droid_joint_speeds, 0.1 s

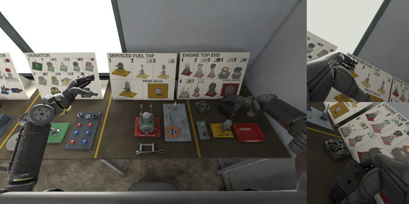R joints 49 54 -72 41 141 -44 -86, 565 -458 52, 13 10 -99, 80 58 16, 81, tips 14 -7 104, 17 89 104, 3 86 105, -11 86 102, -23 80 90. L joints -6 33 14 116 84 -38 32, 504 254 299, 38 -90 -22, -92 -35 -17, 81, tips 13 10 103, 18 -89 104, 3 -89 105, -11 -90 102, -24 -88 86. Torso joints 813. Base. Head 0 53. Camera 127 -1 676, 60 0 -80, 0 -100 0

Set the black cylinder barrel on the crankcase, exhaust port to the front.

[0.11, 0.36, -0.09, 0.61, -0.16, 0.15, 0.38, 0.18, 0.000, 0.000, 0.000, 0.000, 0.000, 0.000, 0.000, 0.000, 0.000, 0.000, 0.000, 0.000, 0.000, 0.000, 0.000, -0.03, 0.00, 0.03, 0.02, 0.02, 0.00, -0.01, 0.00, 0.000, 0.000, 0.000, 0.000, 0.000, 0.000, 0.000, 0.000, 0.000, 0.000, 0.000, 0.000, 0.000, 0.000, 0.000, 0.000, 0.000, 0.000, 0.00, 0.00, 0.00]
